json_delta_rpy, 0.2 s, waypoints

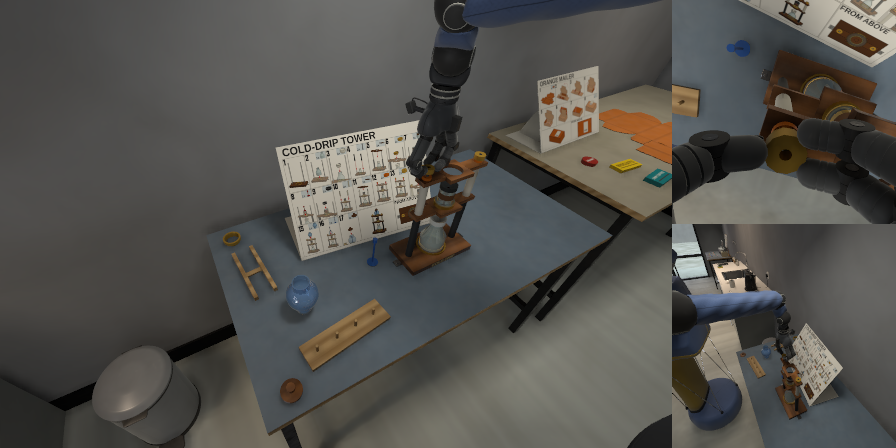R 741 -361 341, 0 -1 -100, 53 -85 1, 19, tips 0 -23 158, 15 18 160, -15 20 160. Base. Head -10 43. Camera 138 -21 774, 72 -13 -69, -18 -98 0

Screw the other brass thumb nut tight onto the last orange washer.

{"arm": {"position": {"x": -0.7, "y": 0.0, "z": -3.7}, "grip": 0.03, "thumb": {"thumb_x": 0.0, "thumb_y": 4.1, "thumb_z": -1.9}, "index": {"index_x": 0.0, "index_y": -2.1, "index_z": -1.1}, "middle": {"middle_x": 0.0, "middle_y": -4.7, "middle_z": -1.8}}}
